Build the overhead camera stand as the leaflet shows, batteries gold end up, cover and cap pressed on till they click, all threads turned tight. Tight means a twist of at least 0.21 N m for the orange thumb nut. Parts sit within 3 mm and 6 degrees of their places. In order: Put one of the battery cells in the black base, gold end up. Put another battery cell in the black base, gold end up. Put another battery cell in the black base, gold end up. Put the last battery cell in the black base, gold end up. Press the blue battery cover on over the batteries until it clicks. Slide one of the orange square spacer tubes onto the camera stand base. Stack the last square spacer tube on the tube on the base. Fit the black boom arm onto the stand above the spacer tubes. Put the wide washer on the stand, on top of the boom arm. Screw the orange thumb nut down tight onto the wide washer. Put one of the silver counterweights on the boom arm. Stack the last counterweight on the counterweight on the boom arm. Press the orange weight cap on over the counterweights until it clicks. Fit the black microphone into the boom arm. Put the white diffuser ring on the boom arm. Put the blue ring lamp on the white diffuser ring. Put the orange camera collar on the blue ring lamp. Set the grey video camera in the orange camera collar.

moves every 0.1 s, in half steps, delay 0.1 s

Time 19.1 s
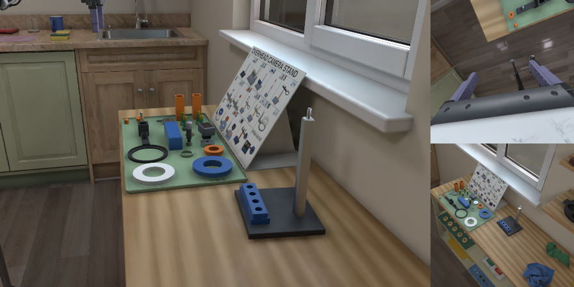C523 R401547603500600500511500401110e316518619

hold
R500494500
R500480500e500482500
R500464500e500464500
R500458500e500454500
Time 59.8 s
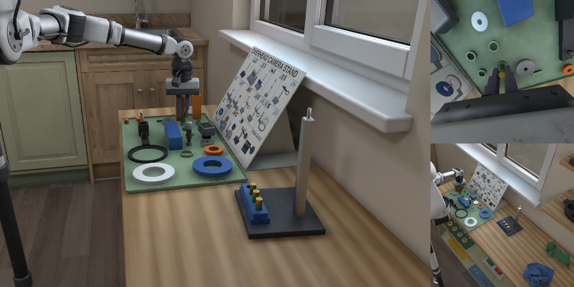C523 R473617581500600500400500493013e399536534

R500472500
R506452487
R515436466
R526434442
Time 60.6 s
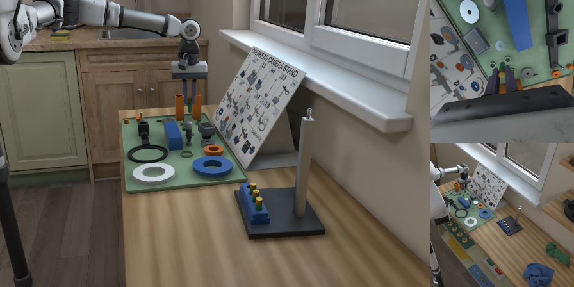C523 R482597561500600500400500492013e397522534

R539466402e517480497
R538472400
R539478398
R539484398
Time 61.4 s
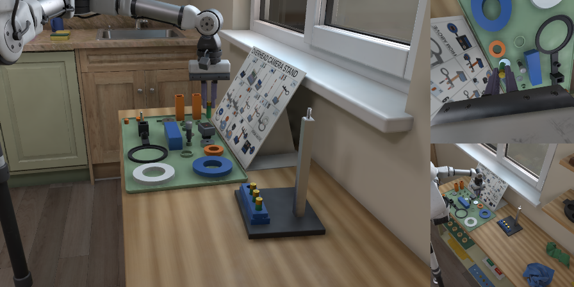C523 R498590520500600501400500491013e409516532

R534508396
R535508398
R535510395498498501500e561510482
R537508394
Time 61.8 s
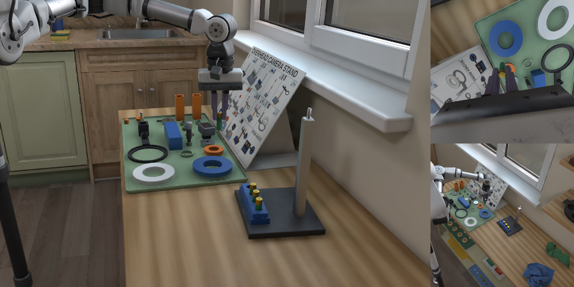C523 R504592502500600501400500491013e418515529

R535510395
R535510395
R535510395499500498500
R535508395
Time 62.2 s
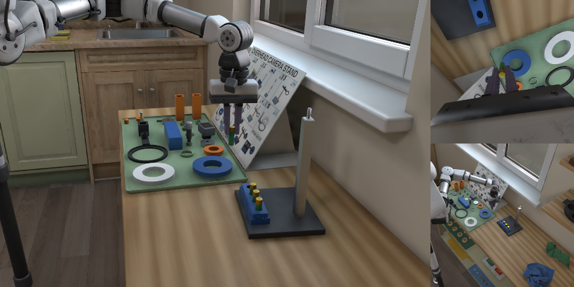C523 R512594478499600500400499490013e436517522

R536508397
R533516403
R529530415500498500500
R519542442
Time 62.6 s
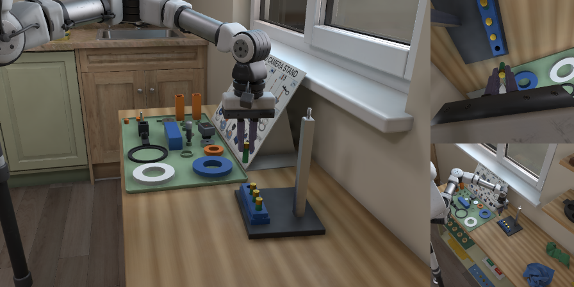C523 R519597458499600500401499489013e449520513

R509548472
R503538493
R500520500
hold
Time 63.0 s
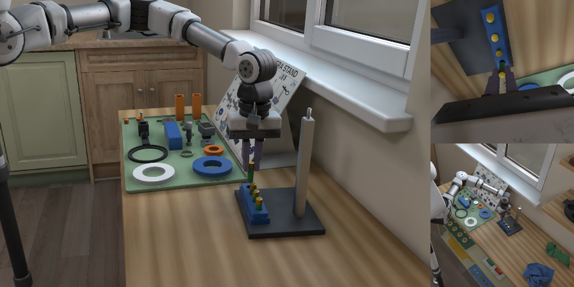C523 R520605455500600500401500489013e453523511

hold
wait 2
R498508501499500498500
R498514501498500497500
R498518501
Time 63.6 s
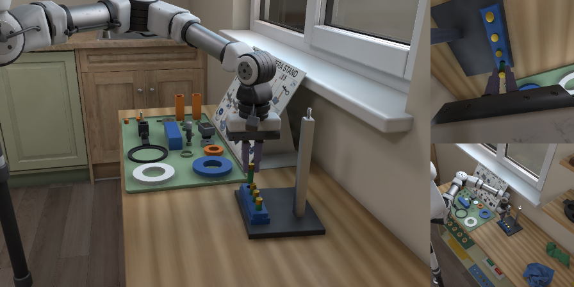C523 R520606455501600499401501489013e452524511

R500516500
R501520502
R501522502
R500526500
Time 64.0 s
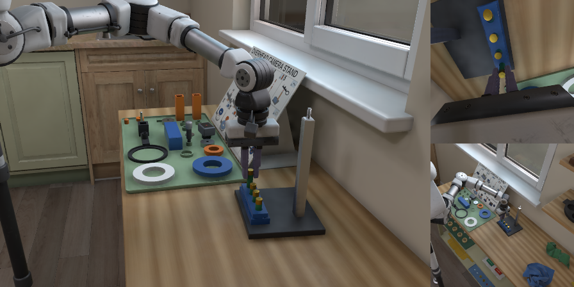C523 R520610455501600499401501489013e452527511

R499526498
R499520498
hold
hold
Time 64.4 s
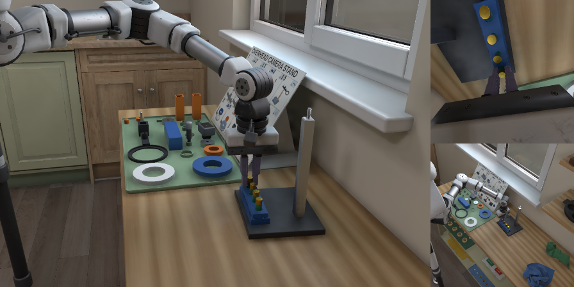C523 R520614455501600499401501489013e453528511

R501502502500502500515
hold
hold
hold
R500496500
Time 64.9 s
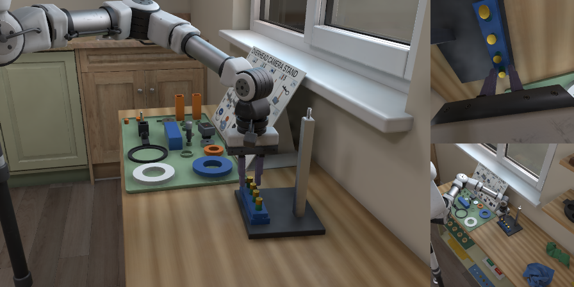C523 R520614455501600499401501490028e453529511

R500480500
R498460504500498500528
R488446519e478474518
R477442539e460470531
